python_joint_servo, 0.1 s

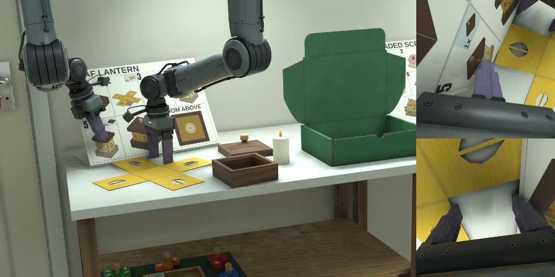R joints 0 6 -43 84 -20 -79 123, 296 -7 12, 0 0 -100, 86 51 0, 83. L joints -25 -10 13 112 -55 -71 171, 291 160 88, 18 -28 -94, -74 -67 5, 0. Torso joints 596. Base. Camera -1473 -186 481, 97 2 -23, 1 -100 -6
right.servo_j([-0.008, 0.100, -0.759, 1.459, -0.346, -1.372, 2.142])
right.gripper.move(0.083)
left.servo_j([-0.445, -0.171, 0.224, 1.948, -0.959, -1.235, 2.977])
left.gripper.move(0.000)
torso.move(0.596)
base.move(0.000, 0.000, 0.000)

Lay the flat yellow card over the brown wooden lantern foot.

right.servo_j([-0.001, 0.098, -0.762, 1.451, -0.353, -1.370, 2.132])
right.gripper.move(0.087)
left.servo_j([-0.444, -0.172, 0.227, 1.949, -0.962, -1.236, 2.977])
